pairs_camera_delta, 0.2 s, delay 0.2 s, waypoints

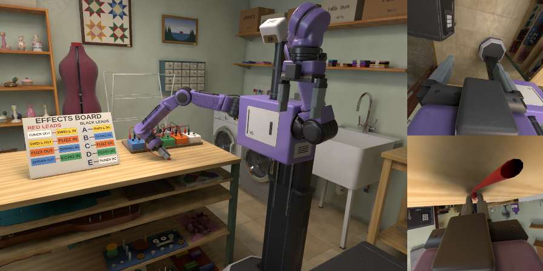R -211 120 1562, 70 72 -1, 26 -24 93, 14. L 243 -65 692, -3 96 26, -51 -24 82, 94. Base. Camera 1413, 3 -96 -26

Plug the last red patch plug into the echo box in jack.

R: position x=+0 y=+6 z=+1 rotation rx=+0.0 ry=+0.1 rz=+0.1 grip=-7 | L: position x=+0 y=+0 z=+0 | base forward=+0 left=+0 turn_left=+0.0
